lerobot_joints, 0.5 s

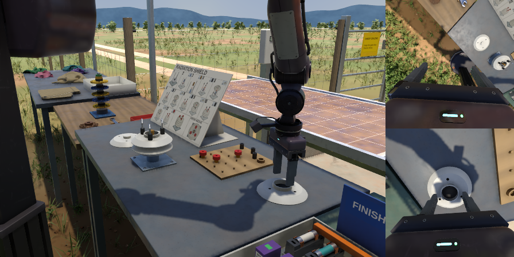R joints 78 89 -125 86 -43 3 -34, 289 -565 52, 0 0 -100, 85 53 0, 62. L joints -25 136 32 104 -76 39 132, 461 316 444, 0 0 -100, 0 -100 0, 110. Torso joints 909. Base. Camera -511 -593 440, 89 32 -32, 34 -94 0
{"right_j1.pos": 77.9, "right_j2.pos": 88.6, "right_j3.pos": -124.8, "right_j4.pos": 85.7, "right_j5.pos": -42.9, "right_j6.pos": 2.7, "right_j7.pos": -33.6, "right_grip.pos": 56, "left_j1.pos": -25.5, "left_j2.pos": 136.2, "left_j3.pos": 32.0, "left_j4.pos": 104.2, "left_j5.pos": -75.7, "left_j6.pos": 38.6, "left_j7.pos": 132.4, "left_grip.pos": 100, "t1.pos": 909.1, "forward.pos": 0.0, "left.pos": 0.0, "turn_left.pos": 0.0}

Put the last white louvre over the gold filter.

{"right_j1.pos": 75.4, "right_j2.pos": 85.6, "right_j3.pos": -126.1, "right_j4.pos": 83.3, "right_j5.pos": -39.2, "right_j6.pos": 4.0, "right_j7.pos": -34.8, "right_grip.pos": 56, "left_j1.pos": -25.5, "left_j2.pos": 136.2, "left_j3.pos": 32.0, "left_j4.pos": 104.2, "left_j5.pos": -75.7, "left_j6.pos": 38.6, "left_j7.pos": 132.4, "left_grip.pos": 100, "t1.pos": 909.1, "forward.pos": 0.0, "left.pos": 0.0, "turn_left.pos": 0.0}
